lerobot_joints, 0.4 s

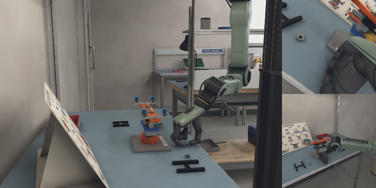R joints -61 -11 105 -27 -68 48, 341 320 0, 0 0 -100, 96 29 0, 9, tips 22 36 129, 23 77 131, 7 52 89, -13 48 80. Torso joints 793. Base. Camera 425 1383 389, 9 -98 -17, -100 -9 -1
{"j1.pos": -60.8, "j2.pos": -10.6, "j3.pos": 105.0, "j4.pos": -26.9, "j5.pos": -68.1, "j6.pos": 48.2, "grip.pos": 8, "thumb_x.pos": 22.4, "thumb_y.pos": 35.9, "thumb_z.pos": 128.9, "index_x.pos": 23.4, "index_y.pos": 76.8, "index_z.pos": 130.8, "middle_x.pos": 7.4, "middle_y.pos": 52.1, "middle_z.pos": 89.5, "ring_x.pos": -13.3, "ring_y.pos": 48.5, "ring_z.pos": 79.8, "t1.pos": 793.3, "forward.pos": 0.0, "left.pos": 0.0, "turn_left.pos": 0.0}

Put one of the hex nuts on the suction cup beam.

{"j1.pos": -60.6, "j2.pos": -10.7, "j3.pos": 104.6, "j4.pos": -26.6, "j5.pos": -67.6, "j6.pos": 48.2, "grip.pos": 3, "thumb_x.pos": 22.5, "thumb_y.pos": 39.2, "thumb_z.pos": 128.9, "index_x.pos": 24.5, "index_y.pos": 69.1, "index_z.pos": 130.5, "middle_x.pos": 7.4, "middle_y.pos": 52.2, "middle_z.pos": 89.6, "ring_x.pos": -13.2, "ring_y.pos": 48.5, "ring_z.pos": 79.7, "t1.pos": 793.3, "forward.pos": 0.0, "left.pos": 0.0, "turn_left.pos": 0.0}
